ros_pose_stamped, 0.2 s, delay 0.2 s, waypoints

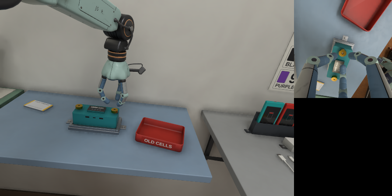R 533 -277 970, 0 0 -100, -96 27 0, 34, tips 0 -25 146, 21 12 147, -22 12 147. Camera -53 -348 1275, 90 -7 -44, -2 -99 12
pose: {position: {x: 0.5330, y: -0.2768, z: 0.9699}, orientation: {x: -0.606, y: 0.796, z: 0.001, w: 0.001}}
gripper: {position: 0.0335}
thumb: {thumb_x: 0.0000, thumb_y: -0.0247, thumb_z: 0.1464}
index: {index_x: 0.0213, index_y: 0.0121, index_z: 0.1467}
middle: {middle_x: -0.0218, middle_y: 0.0124, middle_z: 0.1470}

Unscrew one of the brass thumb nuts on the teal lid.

pose: {position: {x: 0.5331, y: -0.2768, z: 0.9599}, orientation: {x: -0.606, y: 0.796, z: -0.001, w: 0.002}}
gripper: {position: 0.0340}
thumb: {thumb_x: 0.0000, thumb_y: -0.0250, thumb_z: 0.1470}
index: {index_x: 0.0213, index_y: 0.0128, index_z: 0.1471}
middle: {middle_x: -0.0220, middle_y: 0.0126, middle_z: 0.1471}
